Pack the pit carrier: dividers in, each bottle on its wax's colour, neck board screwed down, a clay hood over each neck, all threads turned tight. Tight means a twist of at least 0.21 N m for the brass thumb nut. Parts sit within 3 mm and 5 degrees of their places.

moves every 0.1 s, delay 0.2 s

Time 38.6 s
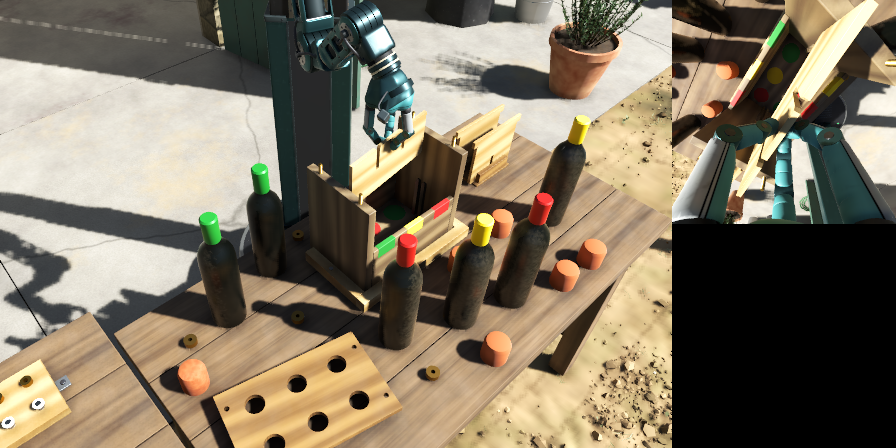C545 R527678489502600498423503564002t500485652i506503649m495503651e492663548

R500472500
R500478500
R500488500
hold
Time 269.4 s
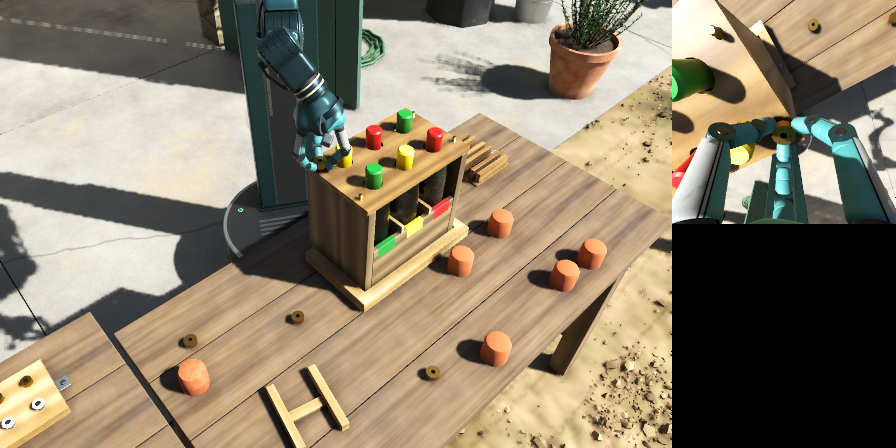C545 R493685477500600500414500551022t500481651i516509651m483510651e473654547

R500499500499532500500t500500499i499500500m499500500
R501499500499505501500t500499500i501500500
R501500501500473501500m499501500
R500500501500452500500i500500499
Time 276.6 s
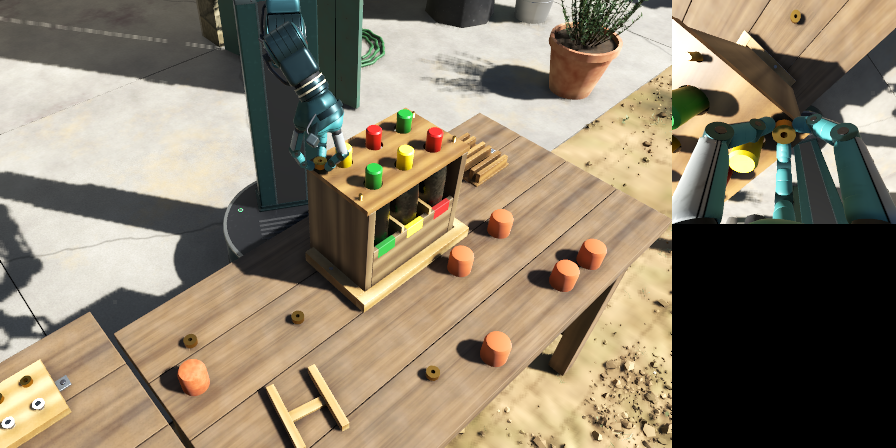C545 R493685477500600500409500542025t500479651i518510651m482511651e472653545

R500500500500512500500t500509497i488493495m512493495
R500500501500540500500t500506498i491495496m509495496
R500500501500553500500t500503498i494497497m506496497
R500500501500553499500t500502499i496498498m505497498
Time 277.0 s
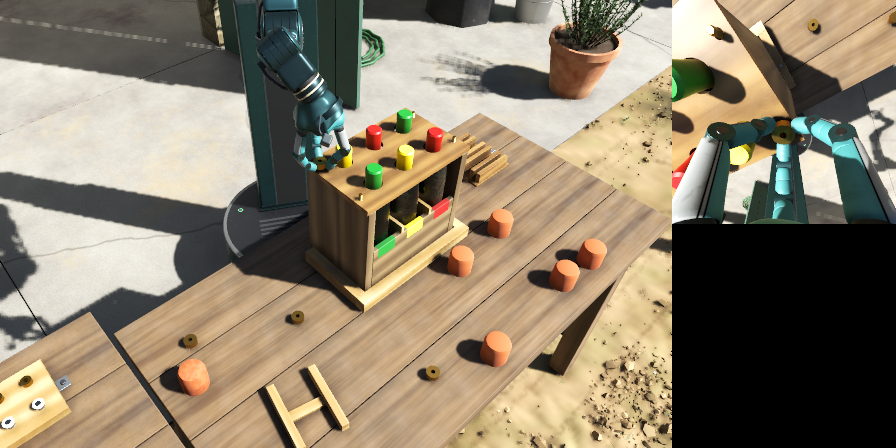C545 R493685477500600500414500551022t500480651i516509651m483510651e473654546

R501500500500540500500t500501499i498499499m502499499
R501500500500520500500t500501500i501500500m499500500
R501500500500488500500t500499500
R500500500500461500500
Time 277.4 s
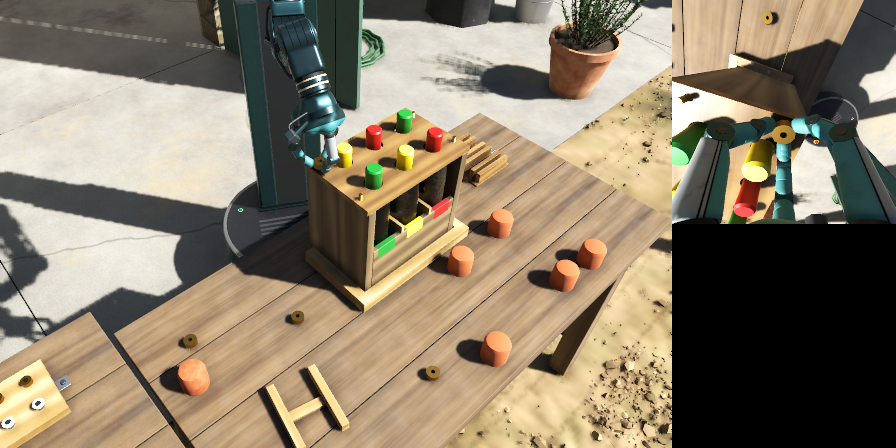C545 R493685477500600500454500589024t500479651i517510651m482510651e476657550

R500500500500447500500
R500500500499447500500t500497501i502501501m498501501
R500499499499460500500t500501500i497498499m503498499
R500499499500480500500t500506498i491495496m509495496
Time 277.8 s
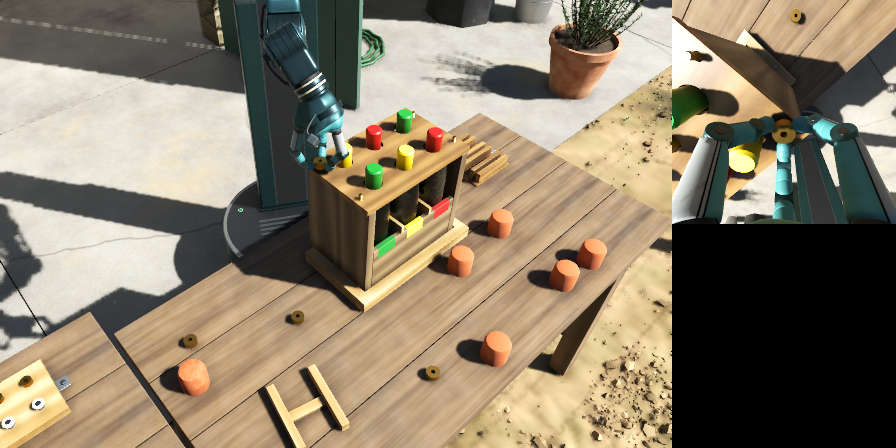C545 R493685477500600500409500542026t500478651i518511652m482511651e472653545

R500500500501512500500t500510496i487493494m512493494
R500500500500540500500t500508497
R500499501500554500500t500503499i494496497m507496497
R500499501500553499500i495497498m506497498
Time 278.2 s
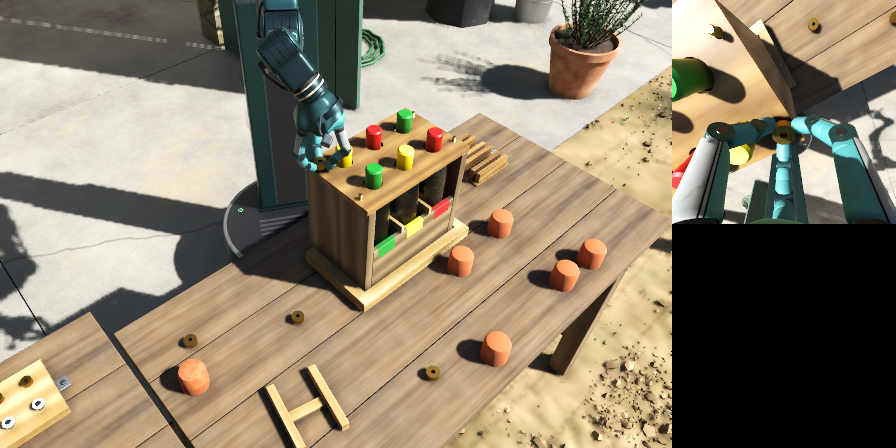C545 R493685477500600500414500550022t500480650i516509651m483510651e473653546

R501499500499540499500t500501499i498499499m502499499
R501499500499520500500t500500499i501500500m499500500
R501500500500488501500
R500500500500460501500
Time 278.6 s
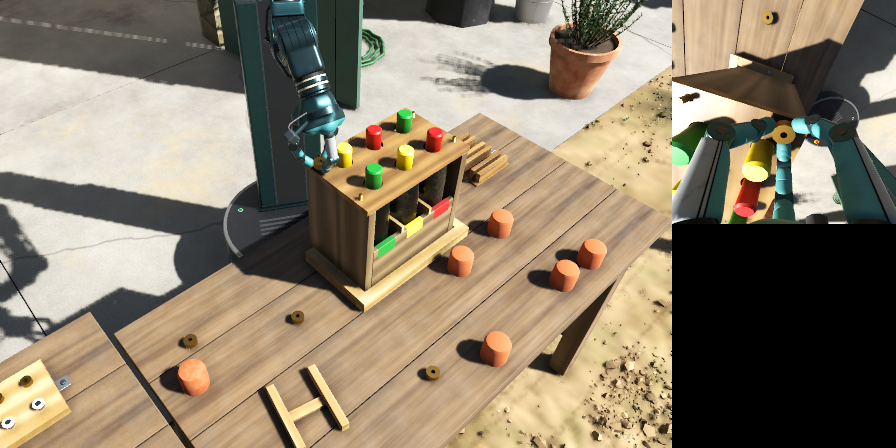C545 R493685477501600500454501589024t500479651i517510651m482510651e476658551

R500500500500447500500
R500500500500447500500t500496502i502501501m498501501
R500500499500460500500t500499501i496498499m504498499
R500499500500480499500t500504499i491495496m509495496
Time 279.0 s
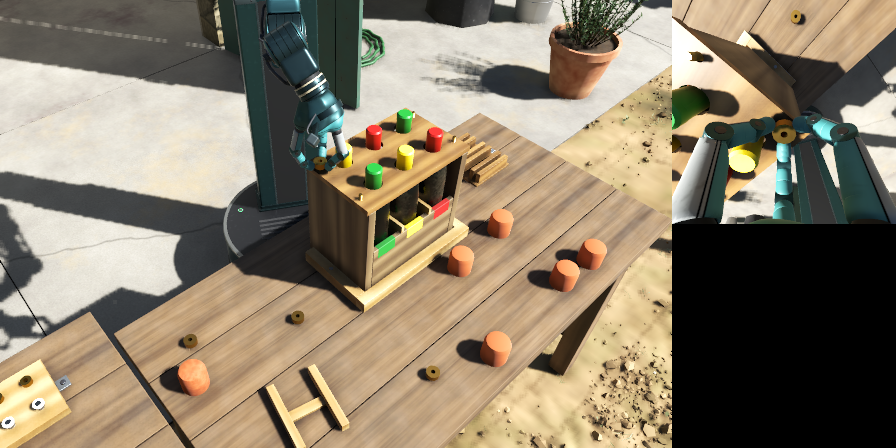C545 R493685477500600500409500542026t500479650i518511652m481511651e472653545

R500500500500512499500t500509497i487492494m513493494
R500500500500540500500t500508497
R500499501500554500500m512493494
R500499501500553500500t500505498i491495496m509495496
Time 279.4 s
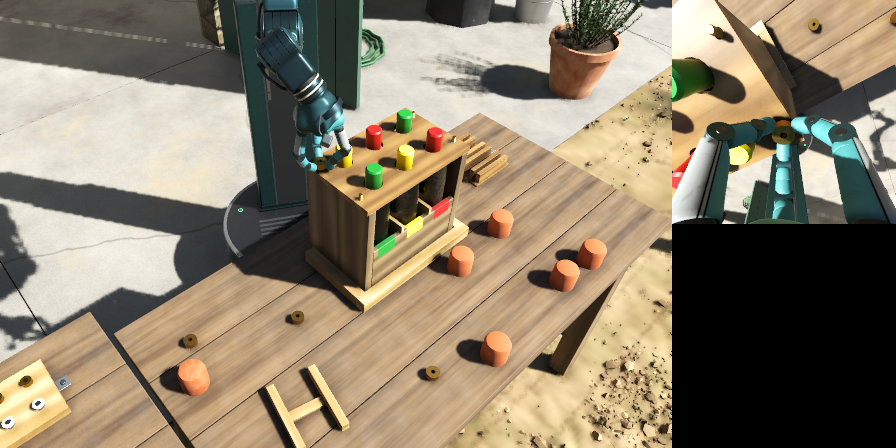C545 R493685477500600500414500550022t500480651i516509651m483510651e472654546

R501499500500539500500t500502500i497498499m503498499
R501499500500520500500t500499500i501500500m499500500
R500499500500489500500m499501500
R500500500500461501500
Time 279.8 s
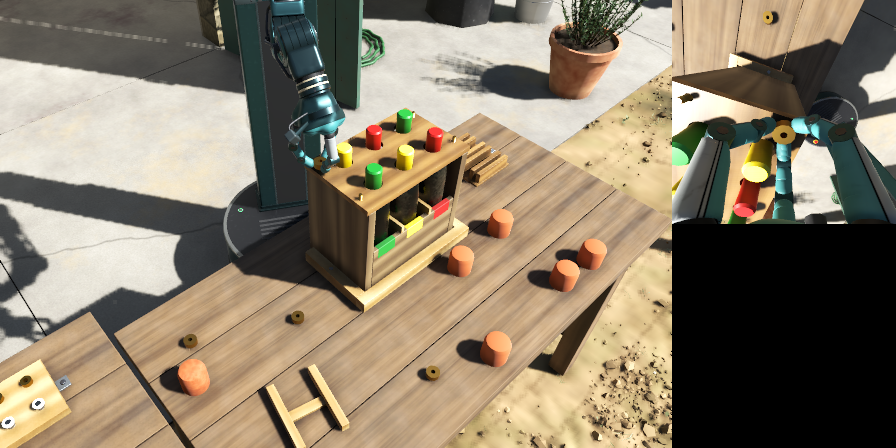C545 R493685477501600500454500589023t500480651i517510652m482510652e476657550

R500500500499447501500
R500500500499447500500t500498501i501500500
R500499499500460499500t500502500i495497498m505497498
R500500499500480499500t500506498i490494496m510494496
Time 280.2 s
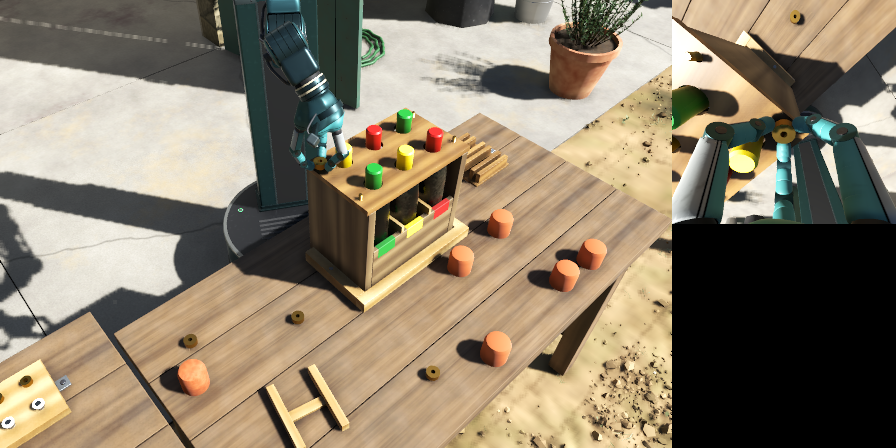C545 R493685477500600500409500542026t500478651i518510652m481511652e472653545

R500500500500512500500t500509496i487493494m512493494
R500500501500540500500t500504499i493496497m508496497
R500500501501553500500t500503499
R500500501500553500500t500502499i495497498m505497498
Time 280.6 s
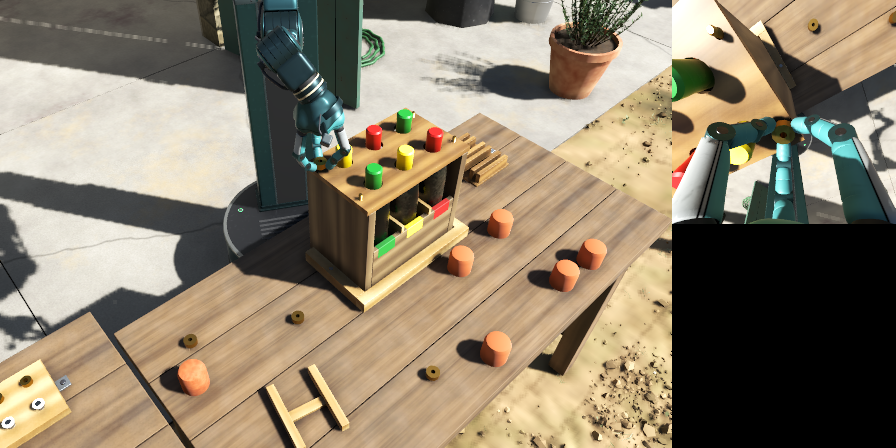C545 R493685477500600500414500550022t500480651i516509651m483510651e473654546

R501500500500540500500t500501499i498499499m502499499
R501500500499521500500t500500499i501500500m499500500
R501500500500488500500t500499500
R500500500500460500500
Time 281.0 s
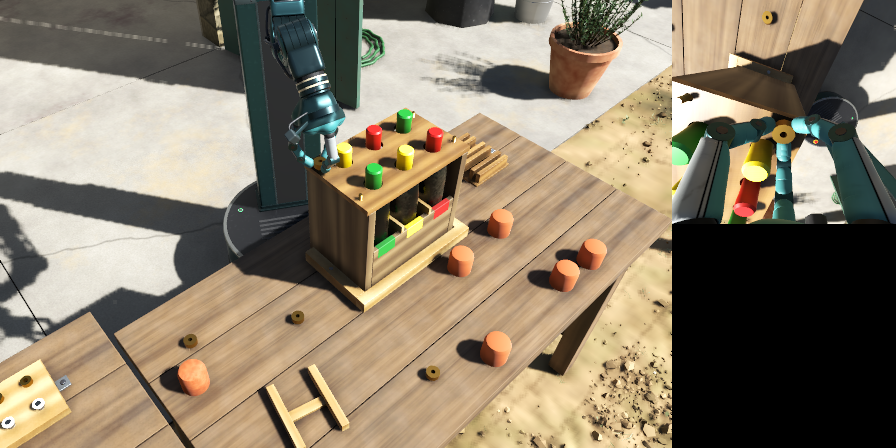C545 R493685477501600500454500589024t500479651i517510652m482510651e476657550

R499500500500447500500
R500500499499447500500t500497502i501501501m498501501
R500499499499462500500t500501500i496498499m504498499
R500499500500480500500t500506498i491495496m509495496
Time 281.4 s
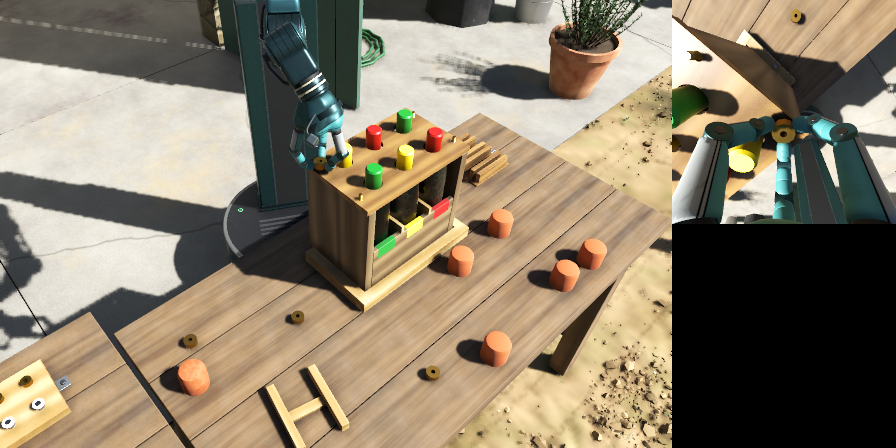C545 R493685477500600500409500542026t500478651i518511652m482511652e472653545

R500500500500493500500t500510496i486492494m514492494
Rt500507497i490494495m510494495
hold
Ri490494495m511494495
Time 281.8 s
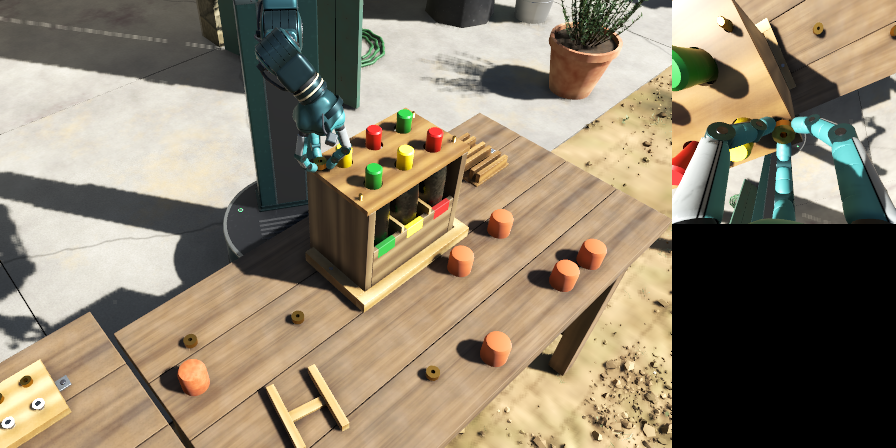C545 R493685477500600499403500525022t500480651i516509652m483510651e472650543

R500500500501503500500i489494494
R500500500501520500500t500506497m511494494
R500500500500540500500i489494494m512493494
R500500501500551500500i489494494
R501500500500552500500t500505498i492495496m509495496
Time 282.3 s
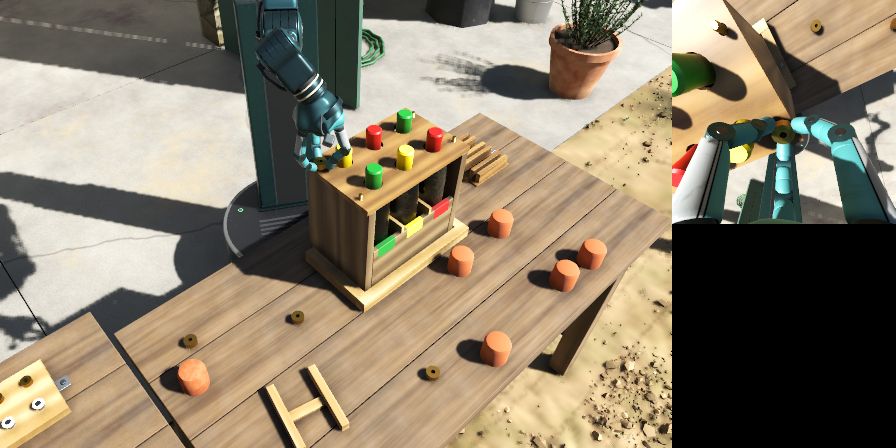C545 R493685477500600501410500543022t500480651i516509651m483510651e473654546

R501500500499539500500t500502500i497498499m503498499
R501500500499520500500t500499500i501500500m499500500
R501500500500488500500m499501500
R500501500500460500500
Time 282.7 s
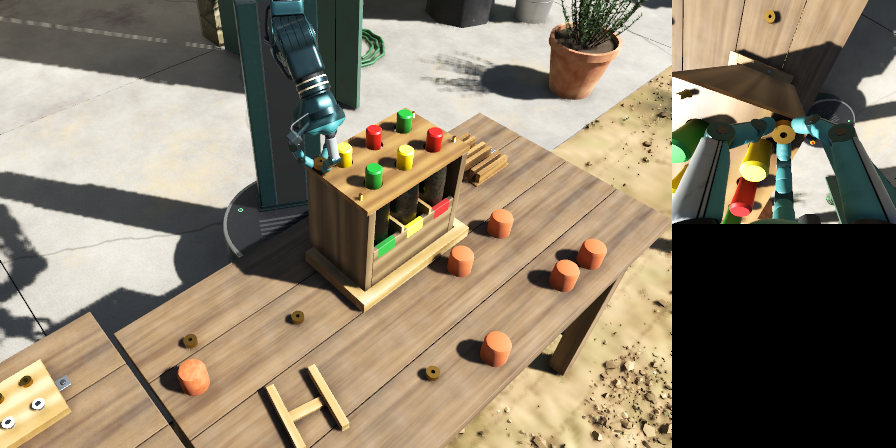C545 R493685477500600500453501588023t500479651i517510652m483510652e476658551

R500501500500446500500
R500500499500447500500t500497502i501501501m499501501
R500499499500461500500t500501500i496498498m504497498
R500499500500480499500t500505498i490494496m510494496
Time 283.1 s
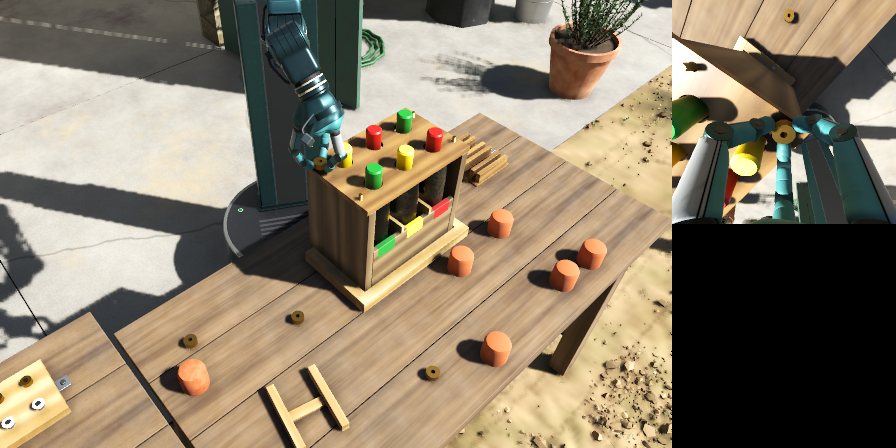C545 R493685477500600500413500550025t500479651i518510652m482511652e472653545

R500500500500512500500t500510496i486492493m514492493
R500499500500540500500t500507497i490494495m510494495
R500499501500553500500t500505498
R501499500500553500500i492496496m508495496
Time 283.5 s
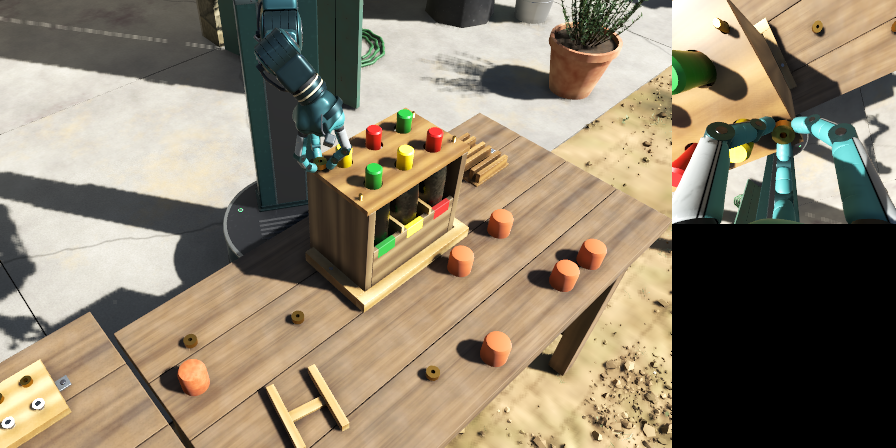C545 R493685477500600500409500542022t500480651i516509651m483510651e473654546

R501499500500540500500t500502500i497498499m503498499
R501499500499520500500t500499500i501500500m499500500
R500499500499488500500m499501500
R500500500500460500500
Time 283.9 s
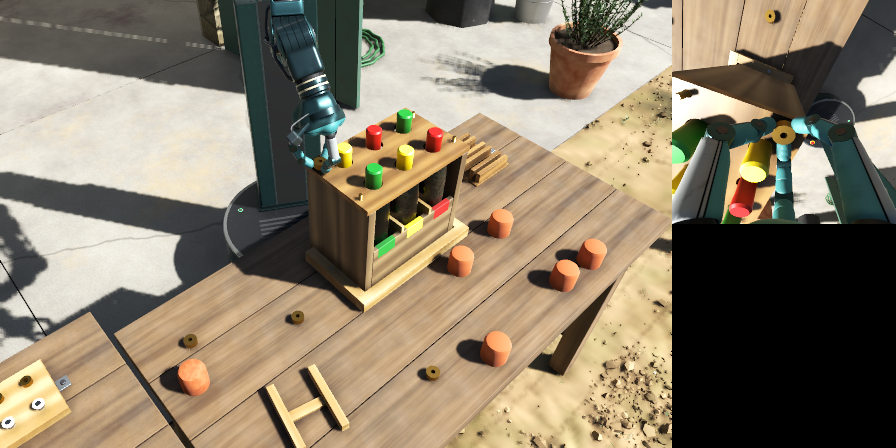C545 R493685477501600500453500588023t500480651i517510652m483510652e476658551

R500500500500447500500
R500500500500447500500t500497502i501501501m499501501
R500500499499460500500t500501500i496498498m504498498
R500500499500480500500t500506498i490494496m509495496
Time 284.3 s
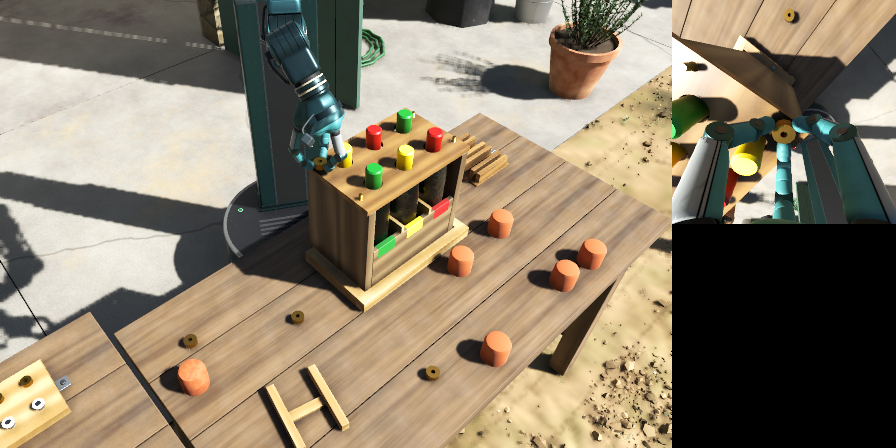C545 R493685477500600500414500550026t500479651i518510652m482511652e472653545

R500500500500512500500t500510496i486492494m514492494
R500499500500540500500t500507497i490494495m510494495
R500499501500554500500t500504499i493496497m508495497
R501499501500553499500t500503499i494497497m507496497
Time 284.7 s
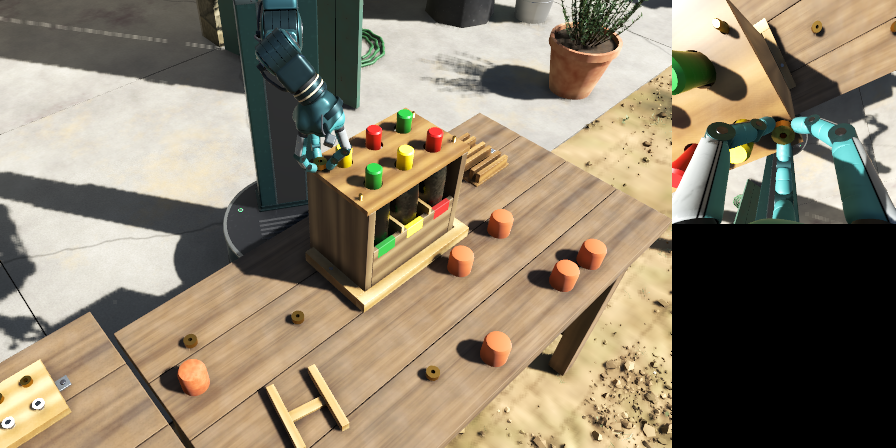C545 R493685477500600500409500541022t500480651i516509651m483510651e473654546

R501499500500540499500t500501499i498499499m502499499
R501499500500520500500t500500499i500500499m499500500
R501499500500488501500t500499500i501500500m499501500
R501500500499460501500t500499500
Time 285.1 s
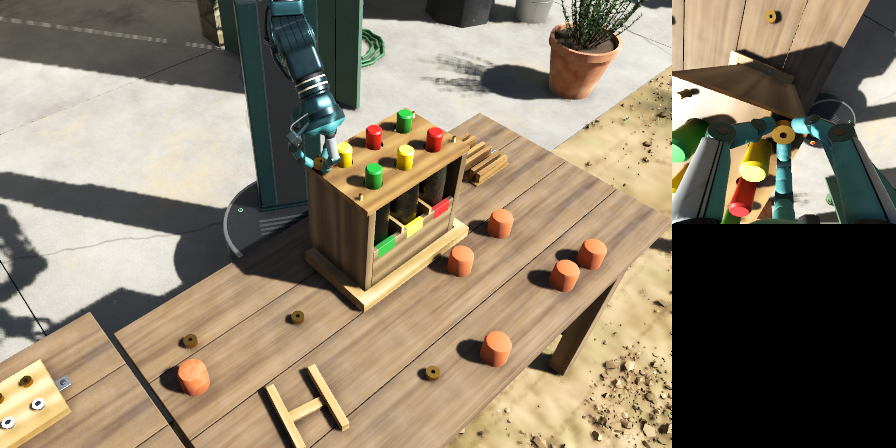C545 R493685477501600500453500588023t500479651i517510652m482510652e476657550

R500500500499447500500
R499500500500447500500t500500502i501501501m499501501
R499499499500461500500t500500501i498499499m502499499
R500500499500480499500t500504499i492496497m507496497
